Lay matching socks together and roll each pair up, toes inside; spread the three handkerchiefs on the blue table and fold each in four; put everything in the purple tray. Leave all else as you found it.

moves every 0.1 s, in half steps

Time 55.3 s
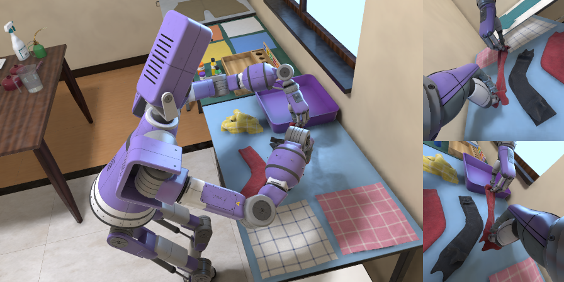C541 R554748491499600499546501589000t517545623i521558627m504552624r488549622e506716409 L559747542504600500461501592000t515459623i521444625m504445624r488448622e479708571

hold
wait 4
R494500499 L494500499
R487500498 L487500498
R477500496 L477500498
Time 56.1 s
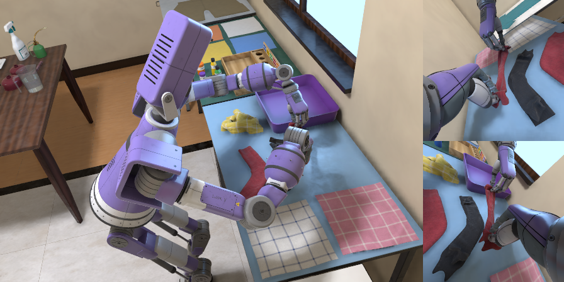C541 R552748491499600499546501589000t517545623i521558627m504552624r488549622e505716408 L558747542504600500461501592000t515459623i521444625m504445624r488448622e478708572

R469500495 L469500495
R464500494 L463500496
R462500494 L462502494
R462500494 L462504494
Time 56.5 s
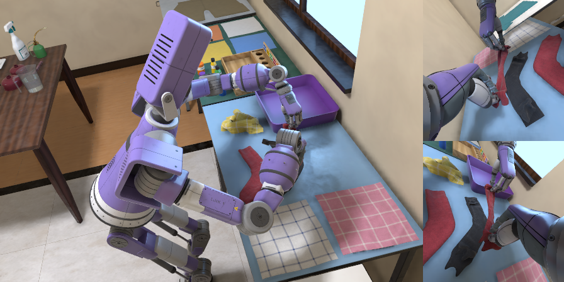C541 R545748490499600499546501589000t517545623i521558627m504552624r488549622e503719405 L551747541504600500461501592000t515459623i521444625m504445624r488448622e472708576

R463500496 L462504494
R464502494500500500500 L465502496
R466502494 L466502494498502500500
R468500493 L466504494
